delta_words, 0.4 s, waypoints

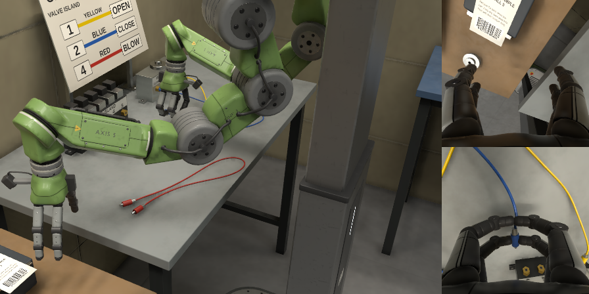R -123 777 1446, -5 99 -12, -43 -13 -89, 0, tips 19 -8 130, 18 5 130, -18 11 129, -18 -12 129. L -316 730 850, 0 100 0, -2 0 100, 126, tips 18 74 147, 18 -74 147, -18 -74 147, -18 74 147. Base. Camera 836, 2 52 85, 100 -3 0

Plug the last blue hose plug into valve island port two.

R left 64 down 1 near 93 tipnear 1 tipleft 1 open 1t500512492i500481487m500482489r500519488 L right 0 B500500500
